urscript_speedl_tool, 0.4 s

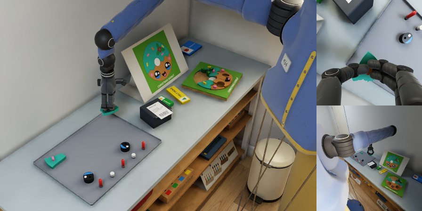R -218 1153 1421, 0 100 -3, -8 -3 -100, 0, tips 0 -12 159, 15 5 158, -15 12 161. Camera 1276, 1 63 78, 100 -1 0

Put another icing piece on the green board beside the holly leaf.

speedl(in_tool([0.187, -0.212, -0.008, 0.00, -0.03, 1.20]), a=5)
rq_move(255)
set_thumb([0.000, 0.000, 0.000])
set_index([0.000, 0.000, 0.000])
set_middle([0.000, 0.000, 0.000])
